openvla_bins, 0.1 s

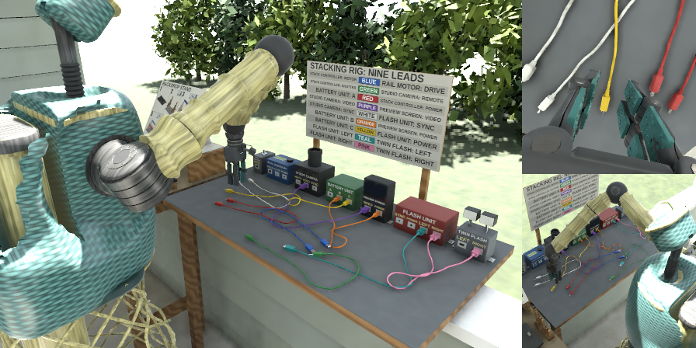R -98 20 1712, 3 93 38, -55 33 -77, 35. Base. Camera 739, -2 -92 -38

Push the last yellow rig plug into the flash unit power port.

123 129 131 128 124 127 80 128 128 128
